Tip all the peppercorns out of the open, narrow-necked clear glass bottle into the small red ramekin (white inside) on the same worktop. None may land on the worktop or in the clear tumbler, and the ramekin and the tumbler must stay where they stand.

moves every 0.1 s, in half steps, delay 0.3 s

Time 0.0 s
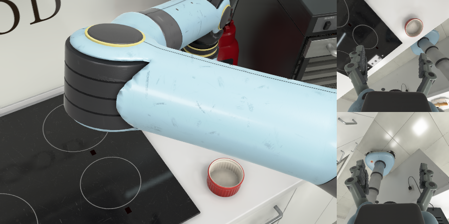C548 R719677396500600500598500478104e702644322 L523658396500600501598500478104e492574327

hold
R500504500 L501504498e499510497
R500514500e500516500 L501514498e499526497
R499528497e500530500 L500530500e499536497
R499542497e499542497 L500542500e500542500
R500554500e499546497 L500552500e499554497
R500556500e499546497 L502554501e499562495
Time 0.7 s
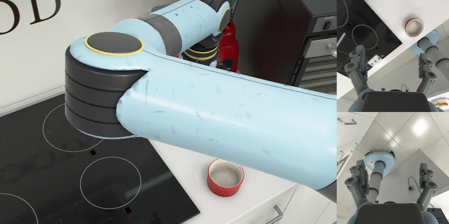C548 R719679396500600500598500478104e702645322 L523660396500600501598500478104e492576327

R500550500e500546500 L501550503e499556497
R500544500e500546500 L500546500e499556497
R500544500e500544500 L500546500e500568496
R500542500e500546500 L502544501e500568496
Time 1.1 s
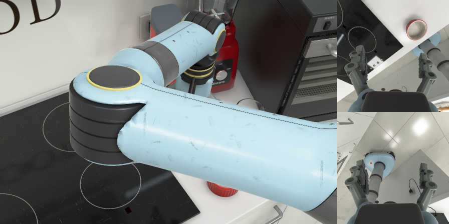C548 R719691396500600500598500478104e702655321 L523671396501600501598500478104e491588326

R500544500e500546500 L502546501e501580494
R500544500e500544500 L503544499e503576495
R501538498e500542500 L501538498e500542500
R501524498e501536503 L501524498e497490512
